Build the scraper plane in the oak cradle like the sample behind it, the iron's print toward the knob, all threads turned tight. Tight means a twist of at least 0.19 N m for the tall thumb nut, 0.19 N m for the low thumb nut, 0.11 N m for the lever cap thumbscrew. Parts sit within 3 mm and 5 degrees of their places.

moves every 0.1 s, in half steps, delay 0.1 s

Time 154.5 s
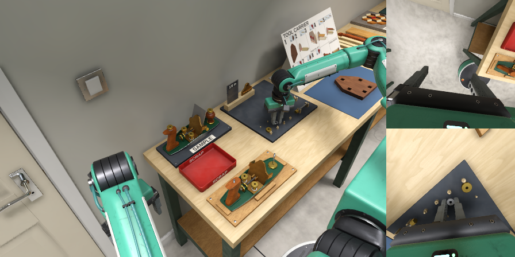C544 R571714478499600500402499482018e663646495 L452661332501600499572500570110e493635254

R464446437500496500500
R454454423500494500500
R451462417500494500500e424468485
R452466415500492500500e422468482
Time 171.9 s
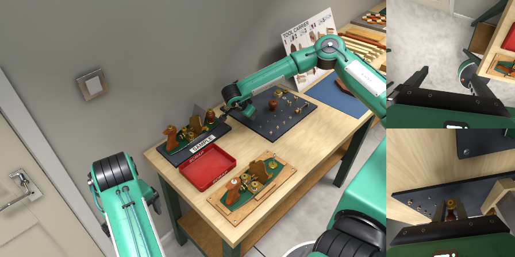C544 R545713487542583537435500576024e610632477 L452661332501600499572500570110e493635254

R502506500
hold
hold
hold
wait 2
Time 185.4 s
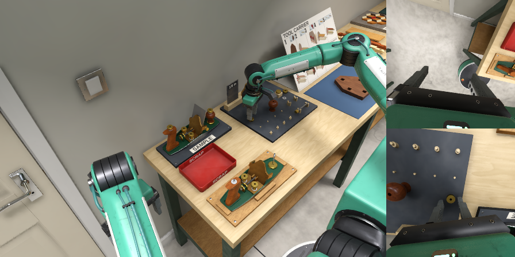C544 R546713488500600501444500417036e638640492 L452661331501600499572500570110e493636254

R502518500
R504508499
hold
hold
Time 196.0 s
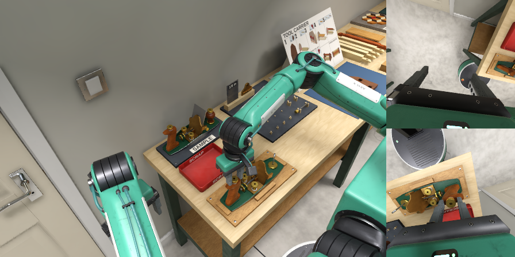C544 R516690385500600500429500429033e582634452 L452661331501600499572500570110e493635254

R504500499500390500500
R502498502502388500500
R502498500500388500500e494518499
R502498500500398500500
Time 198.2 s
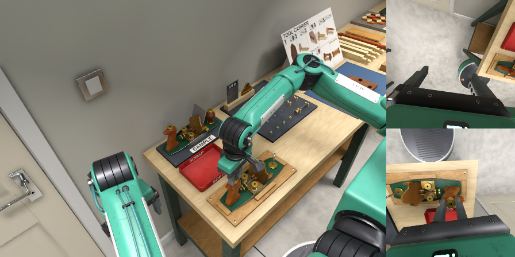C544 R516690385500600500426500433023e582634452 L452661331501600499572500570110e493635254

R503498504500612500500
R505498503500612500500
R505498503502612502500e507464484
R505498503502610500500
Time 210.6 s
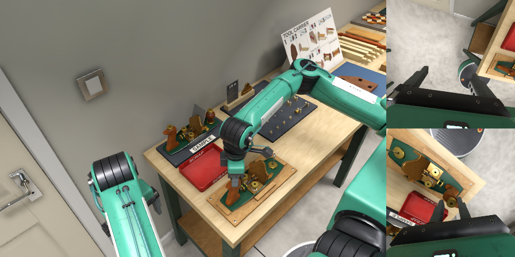C544 R516691386500600500516500401033e581641454 L452661332501600499572500570110e493635254

R502498500500436500500
R502500500500476502500
hold
hold
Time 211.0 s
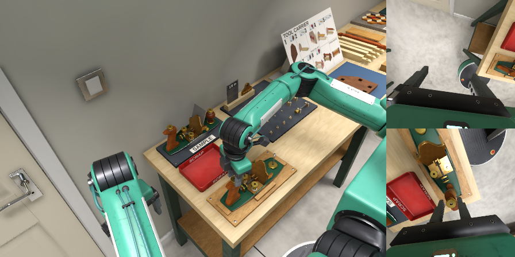C544 R516691386499600500543501410033e581643454 L452661332501600499572500570110e493635254

R504498499500502500467
hold
hold
R502498502
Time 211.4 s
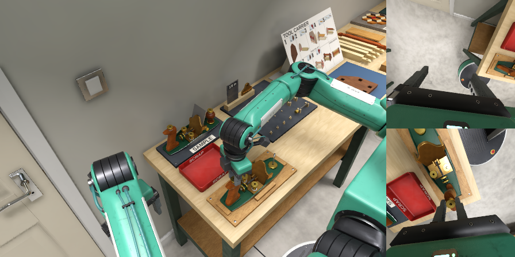C544 R516691385499600501543501410023e581643454 L452661331501600499572500570110e493635254

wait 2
R502498502500546500500
R502498502500592500500e503478495
R502498502500610500500
R502498502500612500500
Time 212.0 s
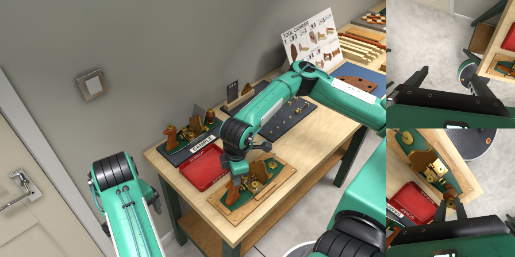C544 R516691385499600500511500401023e581640453 L453661331501600499572500570110e493635254

R502498502500614502500
R503496504500614502500
R503496504500612502500
R503496504500612502500
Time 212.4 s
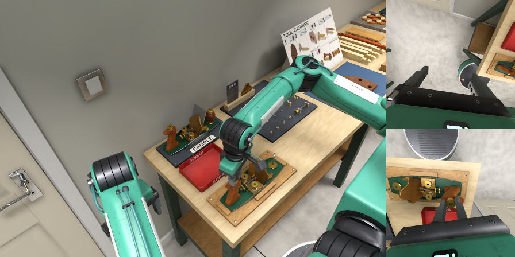C544 R516691385500600500433500425023e582636452 L452661331501600499572500570110e493635254

R503496506500614502500e506470491
R503496506500614502500
R505496505500612502500
R505496505502612500500
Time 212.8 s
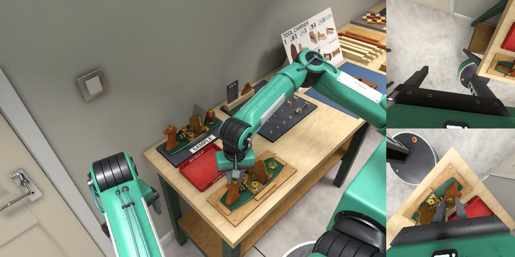C544 R516691385499600500400499500023e583630451 L452661331501600499572500570110e493635254

R505496505502612500500e507464484
R507496505502614500500
R507496505502614500500
R507496505502612500500
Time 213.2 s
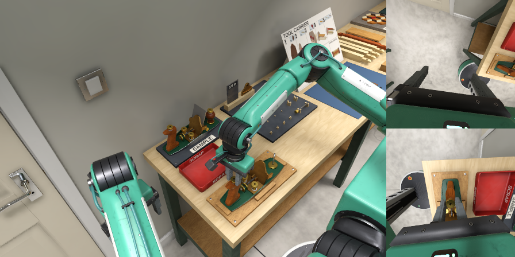C544 R516691385499600500441500581023e586621448 L452661331501600499572500570110e493635254

R509496503500612500500
R509496503500612500500e509458472
R509494503500612498500
R509494503500614498500
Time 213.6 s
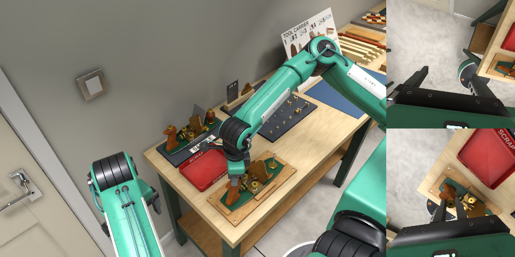C544 R516691385499600500510500600023e587615444 L452661332501600499572500570110e493635254

R508494501500614500500
R508494501500612500500
R506494501500612500500
R506494501500612500500
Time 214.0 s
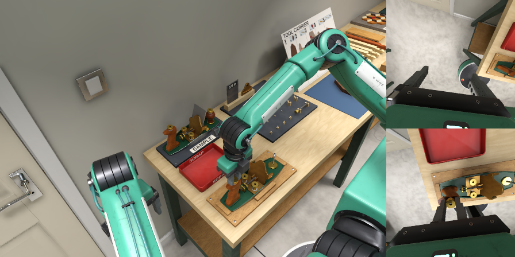C544 R516691385499600500581501559023e590606437 L452661332501600499572500570110e493635254

R504494499500612500500
R504494499500606500500
R504494499500566500500
R502494500500522500510
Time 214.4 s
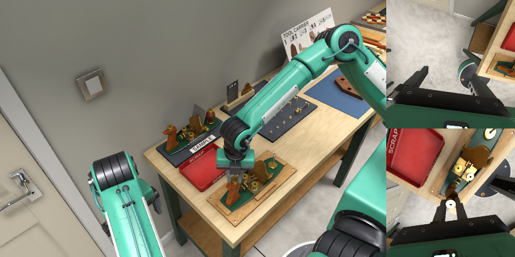C544 R516691386499600501597501475023e592598427 L453661332501600499572500570110e493635254

hold
R504494499500500500500
hold
R502498500500492500500
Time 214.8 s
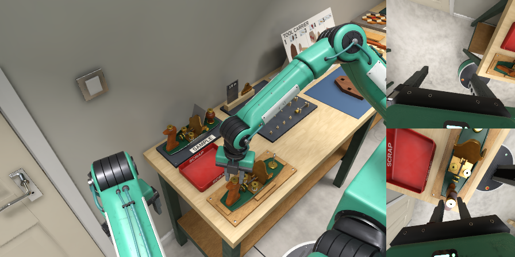C544 R516691386499600501596501471033e592597427 L452661332501600499572500570110e493635254

R502498502500456500500
R502498502500418500500e489528530
R504500501500400500500
R504500499500396500500
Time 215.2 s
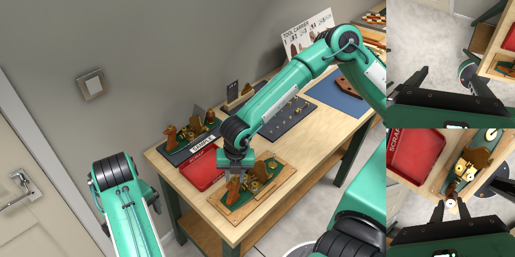C544 R516691386499600500600501503033e592600431 L452661331501600499572500570110e493635254

R502498500502396500500
R502498500502396500500
R504498499500396500500
R502500502500396500500
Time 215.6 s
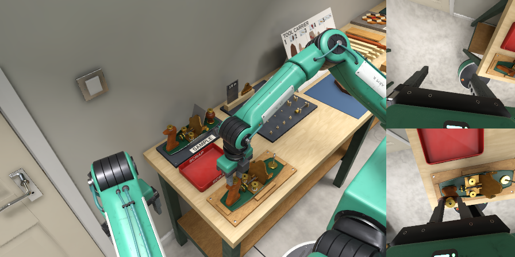C544 R516691385500600501569500573033e589608439 L452661332501600499572500570110e493635254

R502500502500396500500e488536523
R502498500500396500500
R504498499500396500500
R504500499500396500500
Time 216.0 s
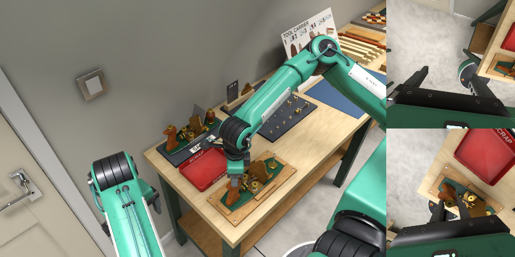C544 R516691386500600501497499600033e587616445 L452661332501600499572500570110e493635254

R502498500500396500500
R502498500500398500500e490530512
R502498502500398500500
R504498499500396500500
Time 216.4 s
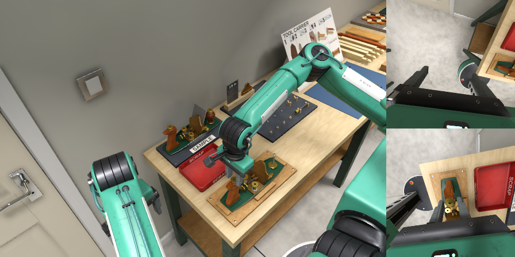C544 R516691386499600501427499569033e585624449 L452661332501600499572500570110e493635254

R504500499500396500500
R502500500500396500500
R502498500500396500500e492524503
R502498500500396500500
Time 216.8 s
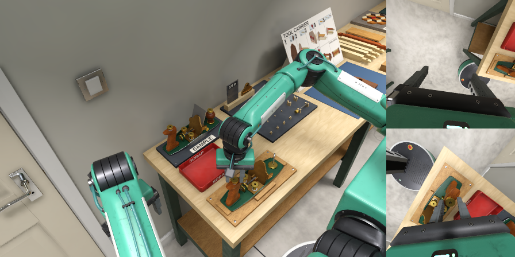C544 R516691385499600500400499497033e583631451 L452661332501600499572500570110e493635254

R504498499500396500500
R502498502502396500500
R502500500502396500500
R502498500500402500500
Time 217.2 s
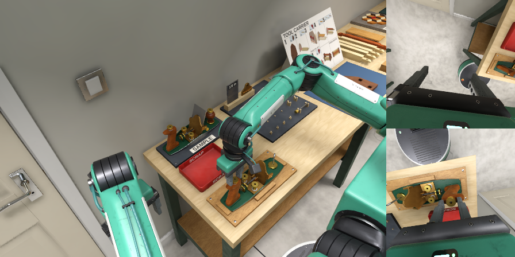C544 R516691386499600501439500421033e582637453 L452661332501600499572500570110e493635254

R504498499500440500500
R504498501500480500500
hold
R502498500500500500500
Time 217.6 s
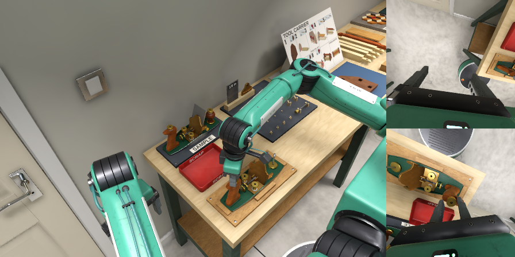C544 R516691386499600500471500404033e581639453 L452661332501600499572500570110e493635254

R502498500500500500467
hold
hold
hold
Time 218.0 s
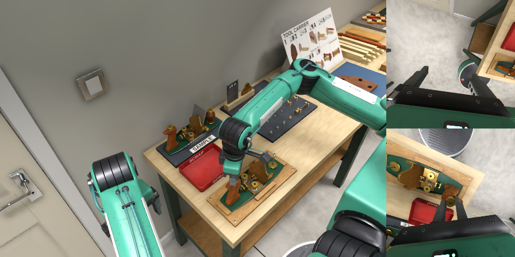C544 R516691385499600500472500404023e581639453 L452661331501600500572500570110e493635254

hold
hold
R504498501500546500500e501486496
R504498501500590500500
R504498501500606500500
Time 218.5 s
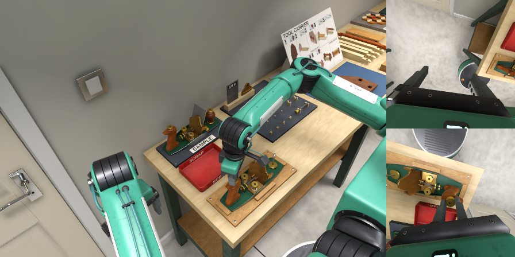C544 R516691385499600500442500418023e582636453 L452661332501600499572500570110e493635254

R504498501500608500500
R504498501500608500500
R504498499500608500500
R504498499500608500500e504470487
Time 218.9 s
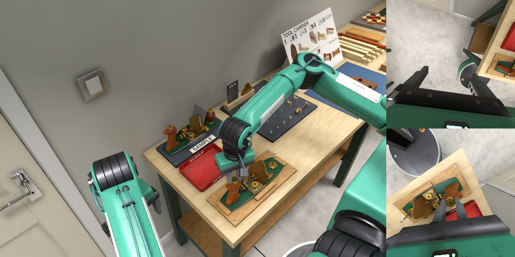C544 R516691386500600500403500476023e583633452 L452661332501600499572500570110e493635254

R502498500500608500500
R502498500500608502500
R502498500500608502500
R502498500500606500500
